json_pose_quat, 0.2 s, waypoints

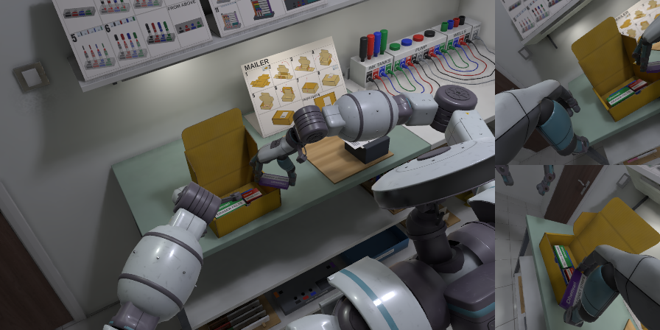R 703 60 938, 6 -6 -100, 73 68 0, 90, tips 21 6 154, 30 117 157, 5 115 155. L 622 362 995, 16 1 -99, -99 -5 -16, 59, tips 22 -18 153, 30 -98 155, 6 -98 155. Base. Camera -228 524 1879, 71 -29 -64, -46 -88 -11
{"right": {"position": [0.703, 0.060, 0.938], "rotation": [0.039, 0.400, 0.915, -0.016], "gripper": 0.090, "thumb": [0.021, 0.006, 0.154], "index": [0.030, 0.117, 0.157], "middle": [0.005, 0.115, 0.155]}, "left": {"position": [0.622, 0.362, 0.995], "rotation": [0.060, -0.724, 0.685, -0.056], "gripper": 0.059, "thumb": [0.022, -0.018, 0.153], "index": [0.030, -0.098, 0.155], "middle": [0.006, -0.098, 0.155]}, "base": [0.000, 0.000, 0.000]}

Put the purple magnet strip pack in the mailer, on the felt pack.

{"right": {"position": [0.736, 0.156, 0.929], "rotation": [0.043, 0.424, 0.904, -0.016], "gripper": 0.076, "thumb": [0.020, 0.021, 0.154], "index": [0.030, 0.115, 0.158], "middle": [0.007, 0.103, 0.155]}, "left": {"position": [0.622, 0.361, 0.995], "gripper": 0.060, "thumb": [0.021, -0.017, 0.153], "index": [0.030, -0.097, 0.155]}, "base": [0.000, -0.001, 0.000]}
